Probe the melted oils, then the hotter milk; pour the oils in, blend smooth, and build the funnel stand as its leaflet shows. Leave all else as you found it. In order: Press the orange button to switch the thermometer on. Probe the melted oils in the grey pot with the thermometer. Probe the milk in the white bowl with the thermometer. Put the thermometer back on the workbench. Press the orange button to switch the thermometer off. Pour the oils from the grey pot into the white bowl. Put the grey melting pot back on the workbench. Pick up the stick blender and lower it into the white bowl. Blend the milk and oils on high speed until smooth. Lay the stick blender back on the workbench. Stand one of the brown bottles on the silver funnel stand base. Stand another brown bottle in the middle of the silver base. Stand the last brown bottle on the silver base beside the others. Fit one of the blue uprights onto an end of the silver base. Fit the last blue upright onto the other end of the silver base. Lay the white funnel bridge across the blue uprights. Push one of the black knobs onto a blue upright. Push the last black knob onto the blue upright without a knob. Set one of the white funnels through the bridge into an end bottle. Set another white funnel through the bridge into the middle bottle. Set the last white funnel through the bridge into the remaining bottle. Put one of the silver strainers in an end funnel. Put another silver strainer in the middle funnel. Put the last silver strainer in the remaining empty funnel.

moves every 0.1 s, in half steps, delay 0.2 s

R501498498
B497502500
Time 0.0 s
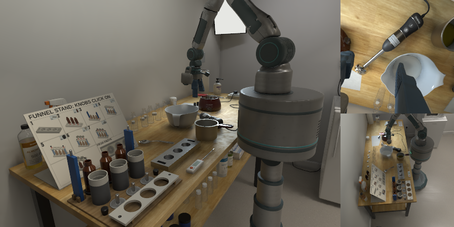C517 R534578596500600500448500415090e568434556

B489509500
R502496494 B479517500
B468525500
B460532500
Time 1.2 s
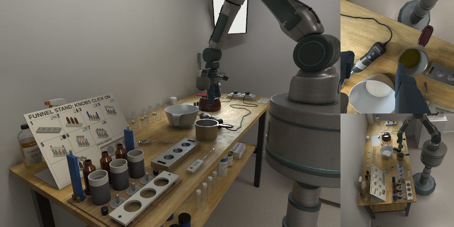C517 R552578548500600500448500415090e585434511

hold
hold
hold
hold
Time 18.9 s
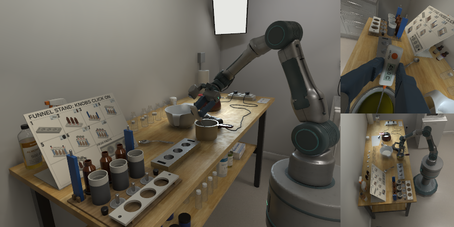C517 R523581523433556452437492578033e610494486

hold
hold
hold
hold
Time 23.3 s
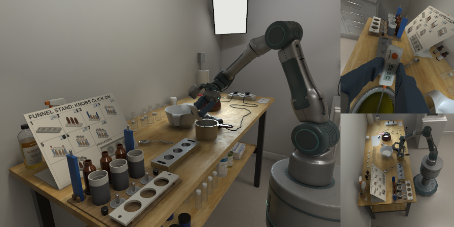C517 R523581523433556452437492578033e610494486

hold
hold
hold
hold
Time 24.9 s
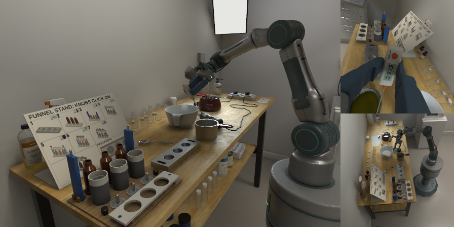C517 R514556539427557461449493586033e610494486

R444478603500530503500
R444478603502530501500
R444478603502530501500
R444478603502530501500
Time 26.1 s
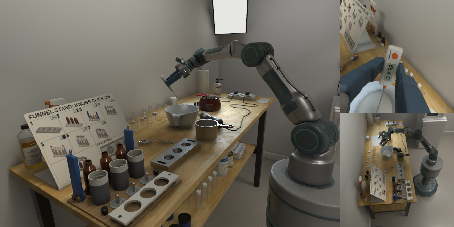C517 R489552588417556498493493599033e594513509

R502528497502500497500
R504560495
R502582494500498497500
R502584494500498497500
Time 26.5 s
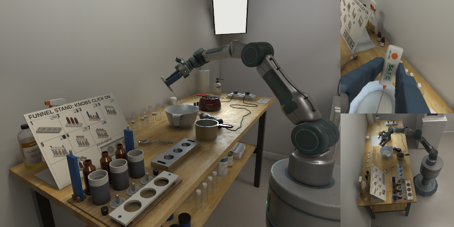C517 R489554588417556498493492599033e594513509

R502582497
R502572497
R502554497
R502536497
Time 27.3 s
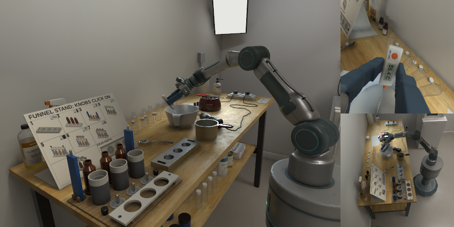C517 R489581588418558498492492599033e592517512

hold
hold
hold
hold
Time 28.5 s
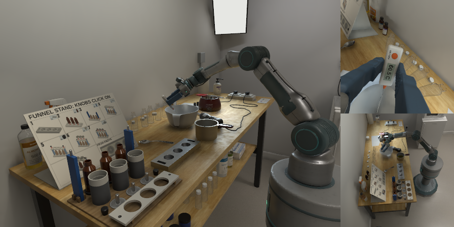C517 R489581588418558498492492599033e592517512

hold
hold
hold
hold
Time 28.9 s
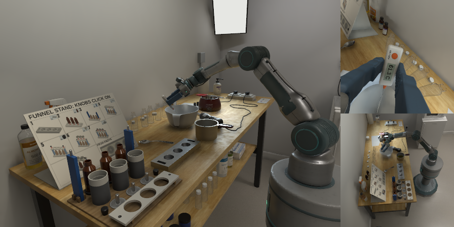C517 R489581587418558498492492599033e592517512

hold
hold
hold
hold
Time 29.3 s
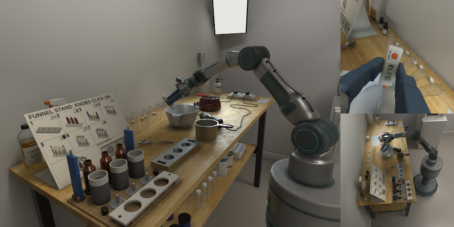C517 R489581587418558498492492599033e592517512

hold
hold
hold
hold
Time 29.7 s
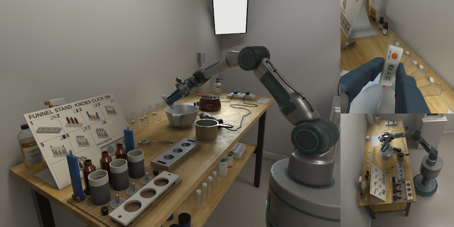C517 R489581588418558498492492599033e592517512

hold
hold
hold
hold
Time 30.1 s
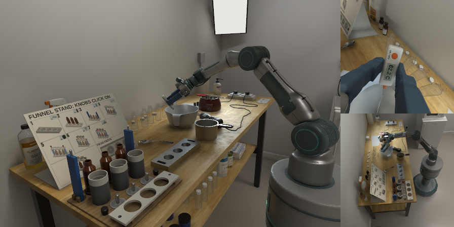C517 R489581587418558498492492599033e592517512

hold
hold
hold
hold
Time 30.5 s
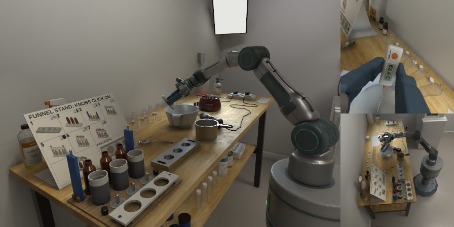C517 R489581587418558498492492599033e592517512

hold
hold
hold
hold
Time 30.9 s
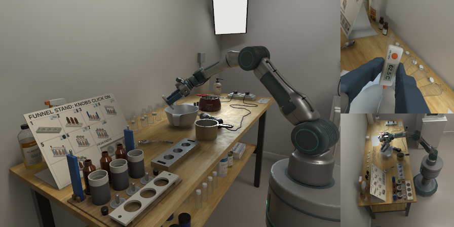C517 R489581588418558498492492599033e592517512

hold
hold
hold
hold
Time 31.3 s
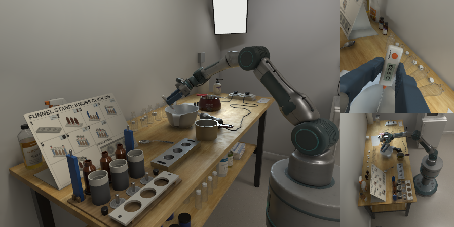C517 R489581587418558498492492599033e592517512

hold
hold
hold
hold
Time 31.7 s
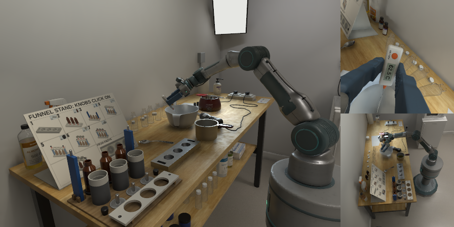C517 R489581587418558498492492599033e592517512

hold
hold
R504468488
R508436476
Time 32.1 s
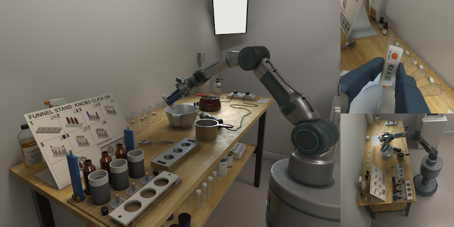C517 R489581587418558498492492599033e592517512

R513408467
R514398463
R513392467500500500500
R512398464
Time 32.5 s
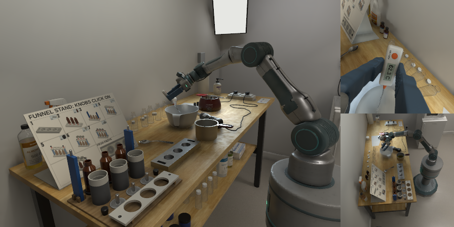C517 R490571584418558498492492599033e594511508

R514436445505494494500
R515478421510488487500
R517512402512484481500
R520530395513482480500
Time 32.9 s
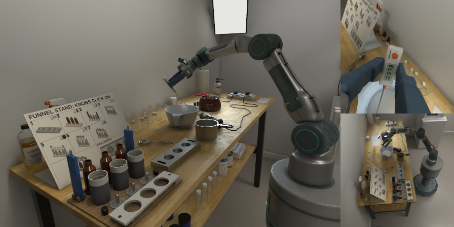C517 R493552576419559498491491599033e599504499

R521538393514480478500
R521540393513480477500
R521538393513482477500
R523538394513482477500
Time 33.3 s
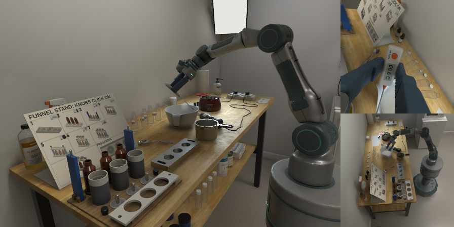C517 R497557555428570495477483596033e603496486

R523536394513482477500
R522538396513482477500
R520538395513480480500
R522538396513480480500
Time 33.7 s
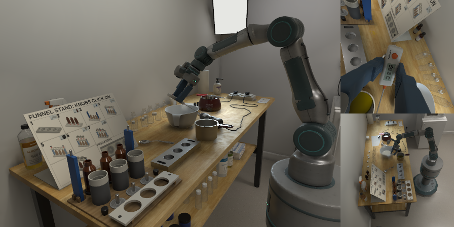C517 R501566533441581494462479590033e607491474

R525536395511482478500
R523536397513482477500
R522536396513482477500
R522536396511482478500
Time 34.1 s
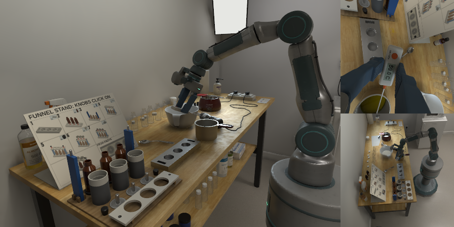C517 R505575511455589496448477582033e610489465

R523536397511482478500
R523536397513482480500
R523536397513482480500
R522538399511482478500
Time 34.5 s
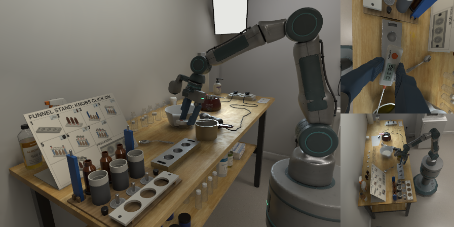C517 R509583490470595500434479572033e612488458

R522546406510482480500
R519558416509484482500
R515578441505490486500
R509594469502496494500
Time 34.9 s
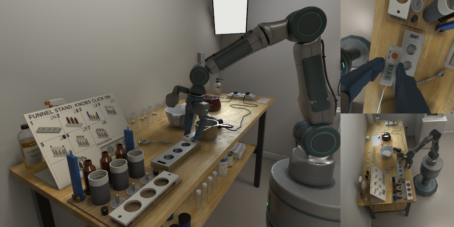C517 R513592469484598507423483561033e609488454

R506590489498498499500
R506574499
R506554502
R504536501
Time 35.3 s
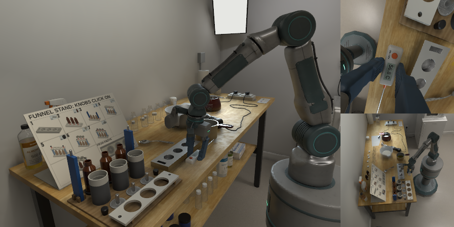C517 R514610460490599510419486557033e599491452

R503518500
hold
hold
R500502503503500500516
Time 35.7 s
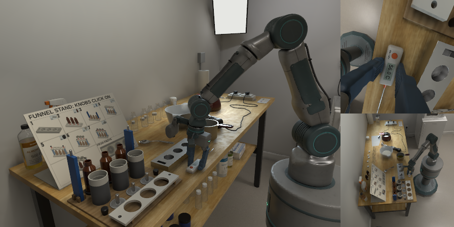C517 R515619460489599509419486557033e594493452

R499500504
hold
hold
hold
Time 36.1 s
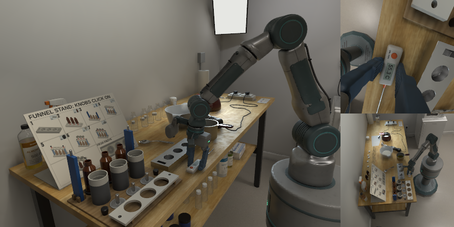C517 R515619461490599509419487556043e593493452

hold
hold
hold
hold
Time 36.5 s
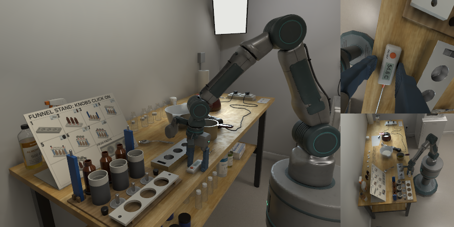C517 R514619461490599510419486556049e593493452

R505498504
hold
hold
hold
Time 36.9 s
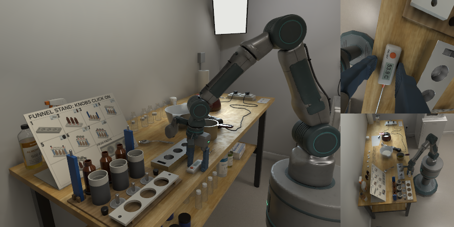C517 R514619461490599510419486556049e593493452

R499478504500500500503
R497460500498500499500
R500460477494500495500
R508476453490500487500
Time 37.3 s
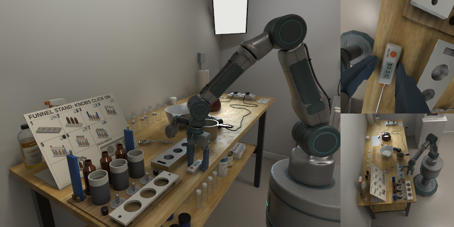C517 R514618461490599510419486557051e594493452

R509496449490500487500
R507510458491498488500
R507516475
R504516491497500498500
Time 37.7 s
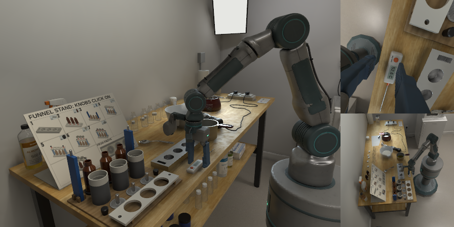C517 R515613454497600504418495557052e594493451

R503510500
R503498502
R497478508
R489456512
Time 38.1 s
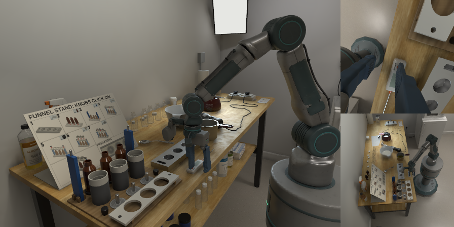C517 R515616451500600501418499557052e591494450

R481446515
R479454517
R485470513
R494486505
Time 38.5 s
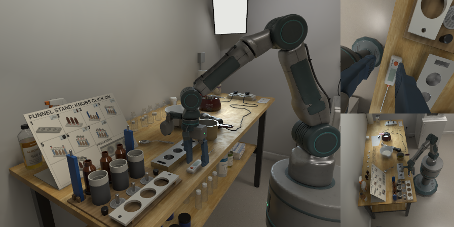C517 R513609453500600501418499557052e593493451

hold
hold
hold
R514494518503490500500
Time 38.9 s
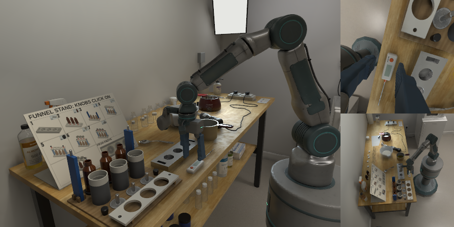C517 R510605454500600501418499557052e593493451

R526490535506478502500
R539484548508468503500
R543482553509464502500
R543484556510462500500
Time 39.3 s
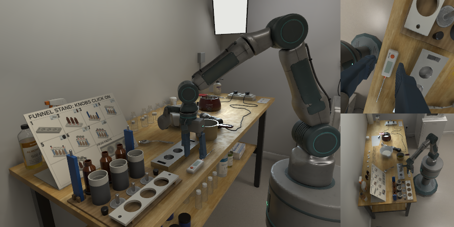C517 R513605458499600503414498550052e595492452

R542486557512460501500
R545484557512460501500
R545482557512462501500
R543484556510462503500
